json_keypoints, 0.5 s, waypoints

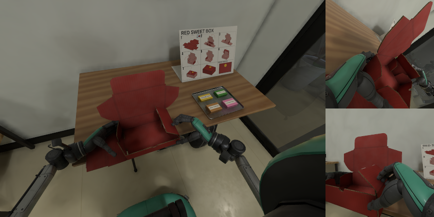R 378 -196 782, 40 76 -52, 80 -2 60, 62, tips 16 -6 124, 21 71 125, 4 72 124, -12 67 121, -27 69 109. L 432 26 749, -36 -93 -11, -93 36 3, 96, tips 15 28 114, 21 -122 114, 4 -123 115, -13 -123 111, -29 -121 88. Base. Head -20 41. Camera 149 -29 1247, 58 -25 -77, -33 -94 6
{"right": {"points": [330.1, -286.6, 843.7, 345.0, -194.8, 757.4, 411.1, -196.3, 806.4], "thumb": [15.8, -5.8, 124.3], "index": [20.7, 70.9, 125.0], "middle": [4.0, 72.1, 123.7], "ring": [-12.0, 67.1, 121.2], "little": [-27.3, 68.8, 108.8]}, "left": {"points": [475.6, 137.4, 761.8, 377.9, 47.4, 750.8, 485.9, 5.3, 747.5], "thumb": [14.9, 28.4, 113.6], "index": [21.1, -121.8, 113.8], "middle": [3.7, -122.6, 115.1], "ring": [-12.5, -122.7, 111.3], "little": [-29.1, -121.3, 87.9]}, "base": [0.0, 0.0, 0.000], "head": [-0.341, 0.722]}

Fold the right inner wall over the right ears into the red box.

{"right": {"points": [334.3, -275.2, 846.4, 342.5, -183.2, 756.8, 417.7, -183.8, 811.0], "thumb": [14.9, -4.3, 124.6], "index": [20.7, 88.9, 126.0], "middle": [4.0, 88.0, 125.7], "ring": [-12.0, 84.1, 123.2], "little": [-28.3, 88.8, 108.8]}, "left": {"points": [474.3, 135.8, 746.7, 375.2, 46.7, 744.4, 482.4, 3.0, 737.5], "thumb": [15.1, 28.2, 113.7], "index": [21.3, -116.0, 116.7], "middle": [3.8, -122.0, 114.7], "ring": [-12.6, -122.9, 111.2], "little": [-31.7, -123.3, 85.0]}, "base": [-0.1, -0.2, 0.000]}
